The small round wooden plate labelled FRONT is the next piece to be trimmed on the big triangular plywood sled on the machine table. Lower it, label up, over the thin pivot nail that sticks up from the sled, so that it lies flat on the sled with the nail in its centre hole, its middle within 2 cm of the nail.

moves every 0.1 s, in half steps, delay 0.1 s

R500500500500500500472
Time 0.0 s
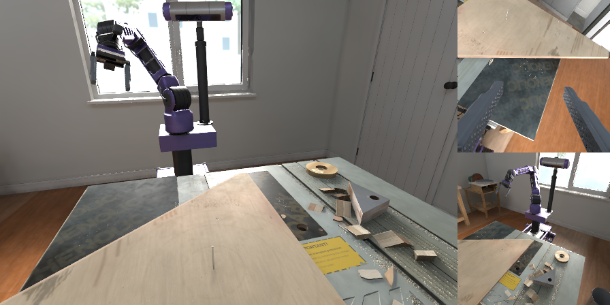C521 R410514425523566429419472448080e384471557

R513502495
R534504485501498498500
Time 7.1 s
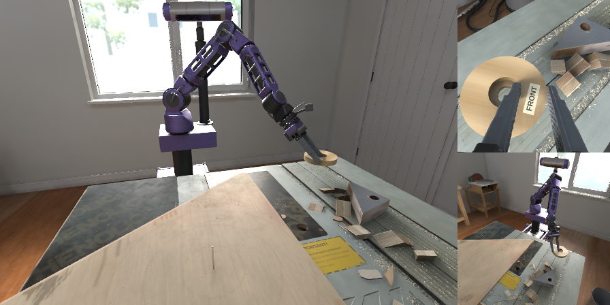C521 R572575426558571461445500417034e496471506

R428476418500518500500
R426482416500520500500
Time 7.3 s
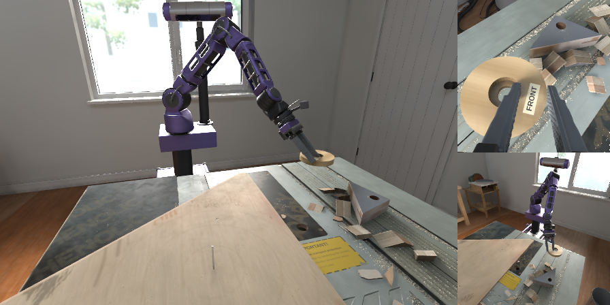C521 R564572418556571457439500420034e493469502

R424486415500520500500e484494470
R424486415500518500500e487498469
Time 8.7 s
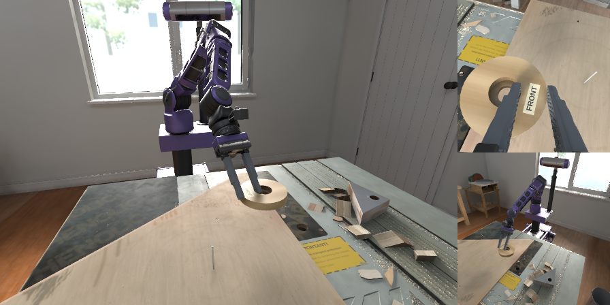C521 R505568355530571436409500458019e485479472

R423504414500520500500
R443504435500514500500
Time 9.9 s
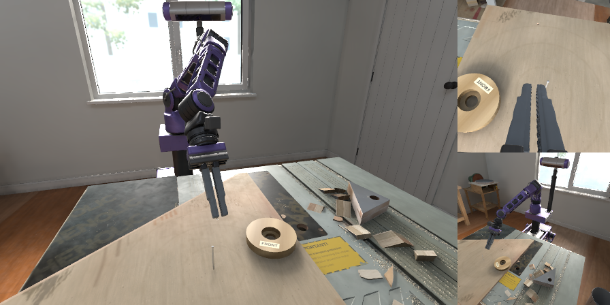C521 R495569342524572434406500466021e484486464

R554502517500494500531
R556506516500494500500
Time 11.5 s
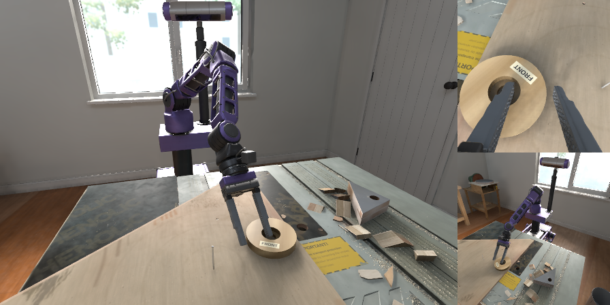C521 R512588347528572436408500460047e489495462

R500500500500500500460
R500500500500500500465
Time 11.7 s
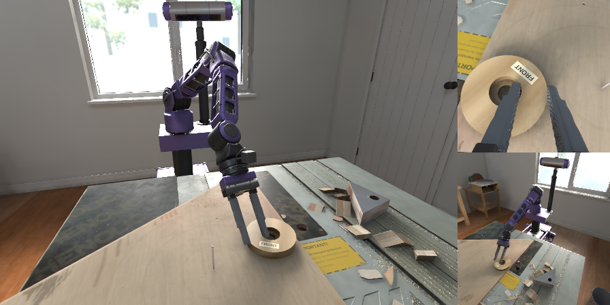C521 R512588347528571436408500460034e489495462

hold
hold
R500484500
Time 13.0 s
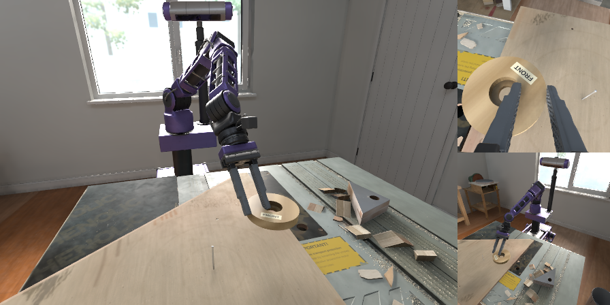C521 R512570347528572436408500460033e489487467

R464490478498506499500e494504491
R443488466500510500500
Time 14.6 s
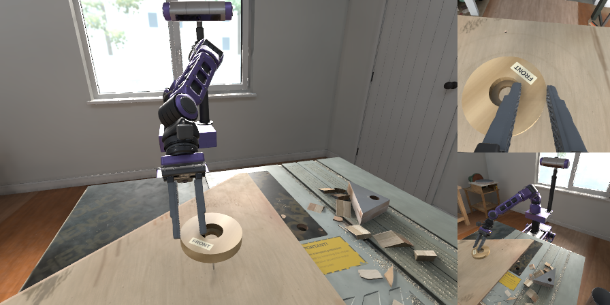C521 R481570329516571432403500477033e479494454

R500532500
R501540498
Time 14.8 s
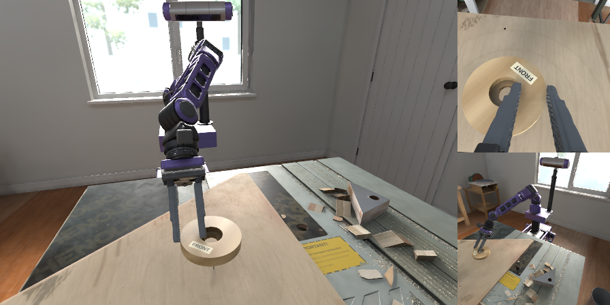C521 R481573329516571432403500477033e480496454

R500542500
R499544502
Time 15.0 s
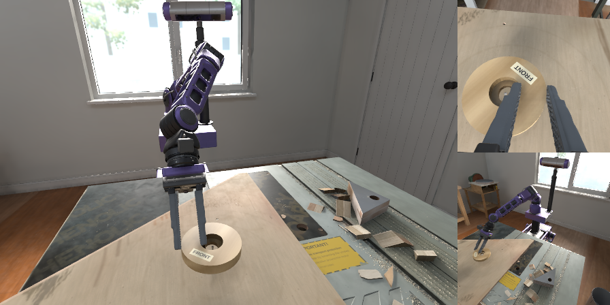C521 R481578329516571432403500477033e480498452

R500540500
R500532500
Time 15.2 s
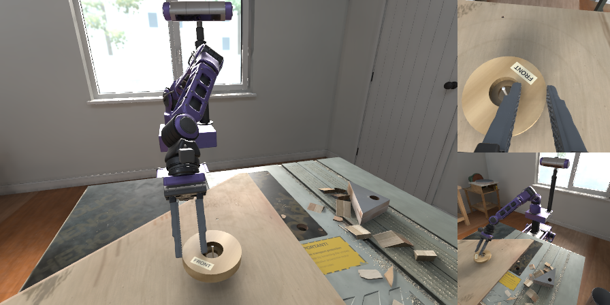C521 R481583329516571432403500477033e479499451

R500526500
R499518502
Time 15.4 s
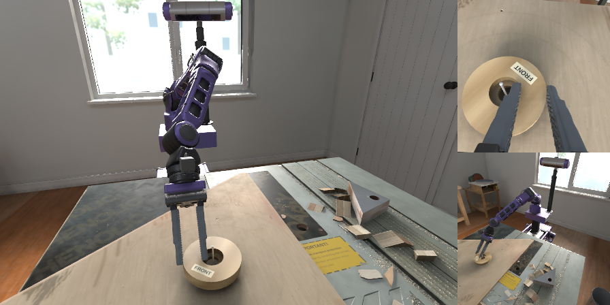C521 R481586329516571432403500477033e479501450

R500510500
R500506500
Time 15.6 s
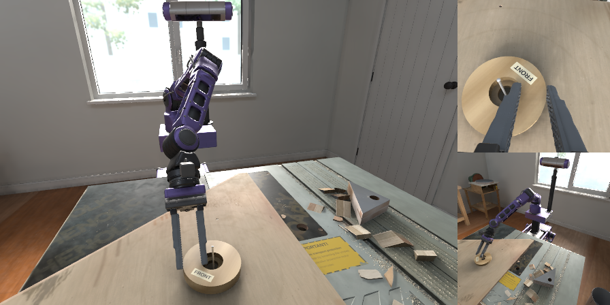C521 R481587329517571432403501477033e478501450

hold
hold
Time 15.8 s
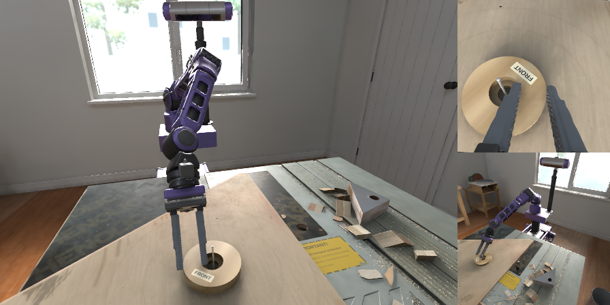C521 R481588329517571432403501477033e478501450

R500504500501500503511
hold
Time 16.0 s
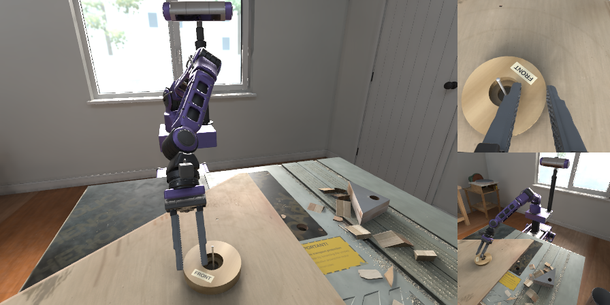C521 R481588329517571432403501477037e478501450

hold
hold
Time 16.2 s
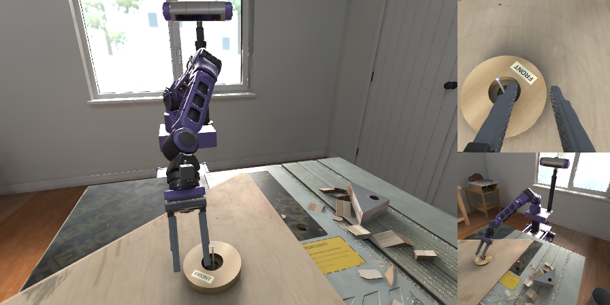C521 R481588329517571432403501477044e478501450

R500496500
R499482504
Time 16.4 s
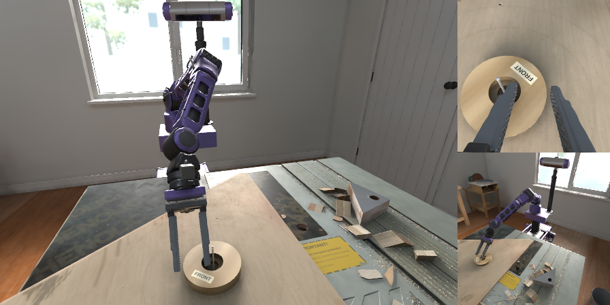C521 R481588329516571432403500477044e478501450

R498464511
R495446525
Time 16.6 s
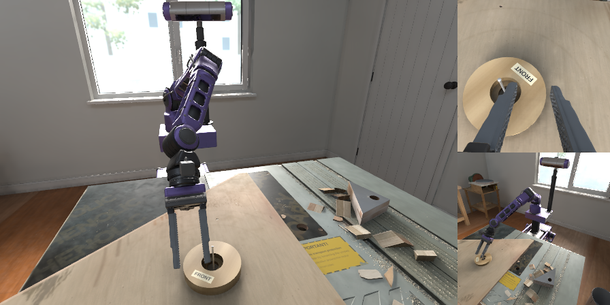C521 R481584330516571432403500477044e479499451

R490434539500500500536e506440541
R488420554
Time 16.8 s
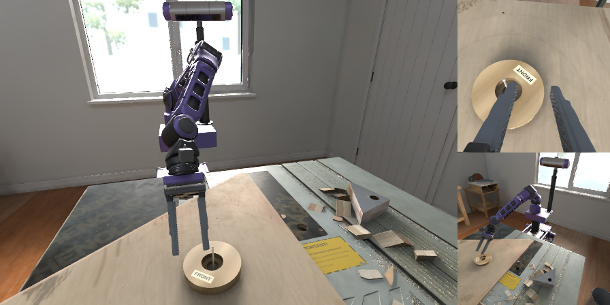C521 R480577334517571432403500477049e479492456

R485420562
R482432558
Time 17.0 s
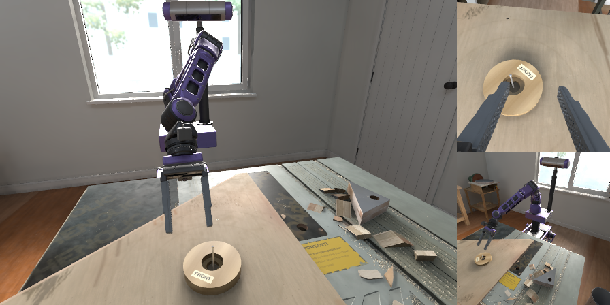C521 R478568341517571431403500477078e478483462

R488452547
R493476529
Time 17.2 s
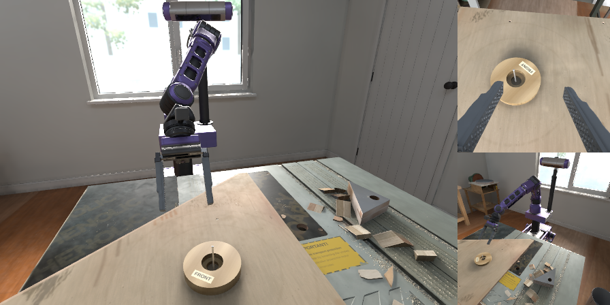C521 R477563346517571432403500477080e477477467

hold
hold
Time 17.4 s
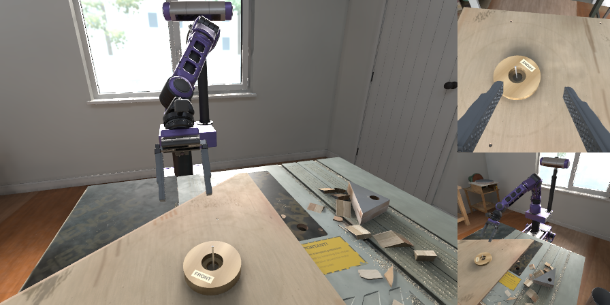C521 R476562347517571432403500477080e477476468

hold
hold
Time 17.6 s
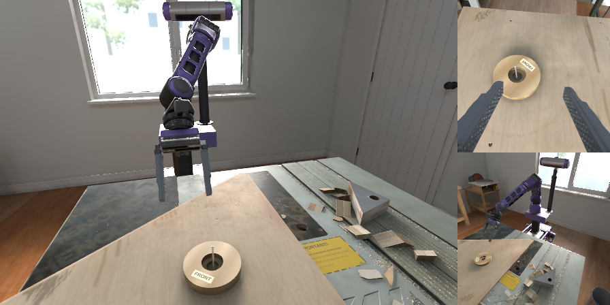C521 R476562347516571432403500477080e477476468

hold
hold
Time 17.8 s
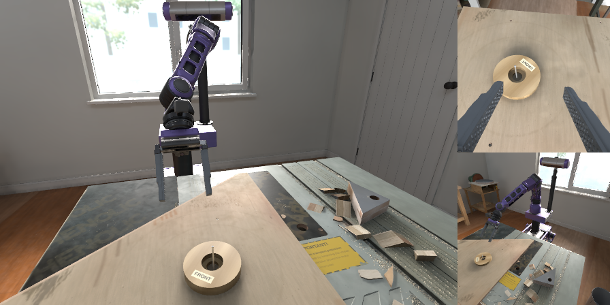C521 R476562347516571432403500477080e477476468

hold
hold
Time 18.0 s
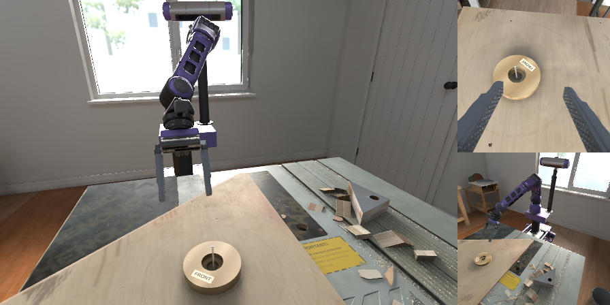C521 R476562347516571432403500477080e477476468

hold
hold
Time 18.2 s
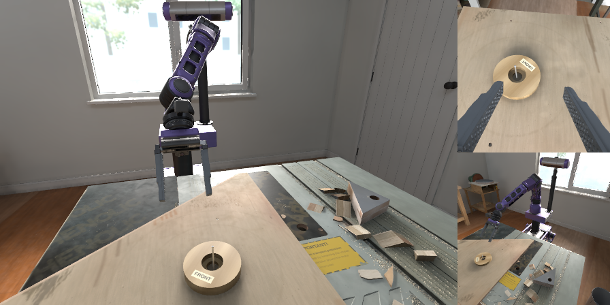C521 R476562347516571432403500477080e477476468

done
